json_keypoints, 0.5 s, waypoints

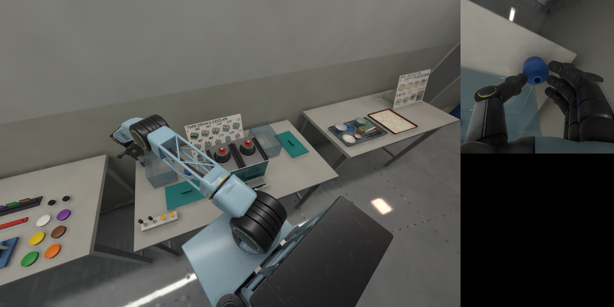R 953 237 62, 13 -6 -99, 99 4 12, 37, tips 0 -31 176, 30 29 178, 0 29 178, -30 29 178. Base. Camera 0 156 993, 49 -39 -78, -62 -79 0
{"arm": {"points": [938.2, 244.6, 181.2, 925.0, 236.2, 58.8, 981.7, 238.6, 65.9], "thumb": [0.0, -31.5, 175.6], "index": [30.3, 28.7, 177.8], "middle": [0.0, 29.0, 177.8], "ring": [-30.3, 28.7, 177.7]}, "base": [0.0, 0.0, 0.000]}

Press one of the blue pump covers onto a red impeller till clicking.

{"arm": {"points": [938.2, 245.9, 179.3, 925.6, 236.9, 57.1, 981.2, 238.9, 64.1], "thumb": [0.0, -31.4, 175.7], "index": [30.3, 27.7, 177.8], "middle": [0.0, 28.0, 177.8], "ring": [-30.3, 27.7, 177.7]}, "base": [0.0, 0.0, 0.001]}
